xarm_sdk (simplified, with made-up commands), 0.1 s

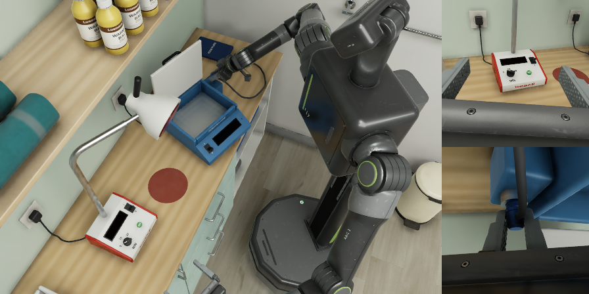R 302 -602 120, 56 -37 -74, 55 84 -1, 19. L 624 261 251, 54 -84 -7, -84 -54 -5, 110. Camera 602 582 1425, -15 -52 -84, -96 27 0
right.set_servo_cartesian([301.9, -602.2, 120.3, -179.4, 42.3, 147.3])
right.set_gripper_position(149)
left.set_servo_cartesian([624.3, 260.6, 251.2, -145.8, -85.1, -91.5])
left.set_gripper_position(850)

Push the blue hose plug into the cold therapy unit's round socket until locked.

right.set_servo_cartesian([300.9, -602.0, 116.2, -179.9, 41.5, 146.7])
right.set_gripper_position(4)
left.set_servo_cartesian([624.7, 259.9, 251.6, -145.1, -85.0, -92.1])
